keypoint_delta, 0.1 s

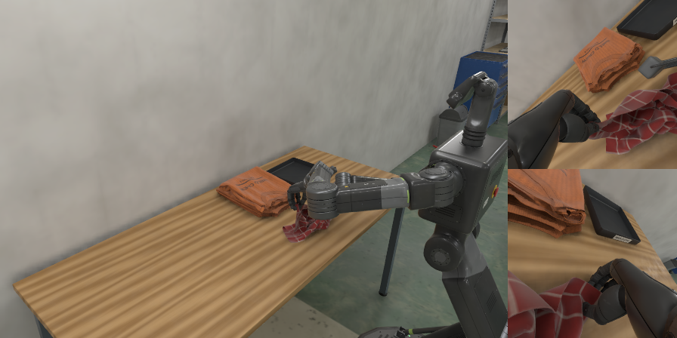R 362 977 1610, 0 100 -1, -19 1 98, 26, tips 15 26 124, 21 67 125, 4 66 125, -13 66 122, -28 68 109. L 202 843 1413, 0 100 0, 68 0 -73, 0, tips 14 -45 124, 21 -53 126, 2 -48 126, -13 -47 122, -28 -49 110. Base. Camera 992, 1 43 90, 100 -2 0

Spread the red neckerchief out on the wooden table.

R500501498499500509502500494t500503500i500496500m500495500r500495500l500495500 L500500500t506463478i497524489m503512493r500500500l500500500
